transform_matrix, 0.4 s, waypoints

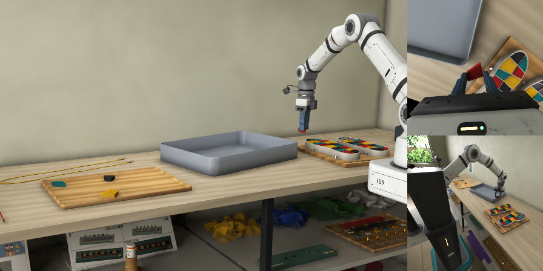R -25 -638 129, 0 -1 -100, -84 -54 0, 38. Base. Camera 1349 1013 492, -47 -86 -19, -88 48 1
matrix: 0.539 -0.842 0.004 -0.025 -0.842 -0.539 -0.007 -0.638 0.008 0.000 -1.000 0.129; gripper: 0.038
base: 0.000 0.000 0.000

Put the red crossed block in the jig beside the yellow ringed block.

matrix: 0.120 -0.993 0.001 -0.155 -0.993 -0.120 -0.011 -0.654 0.011 0.001 -1.000 0.128; gripper: 0.034
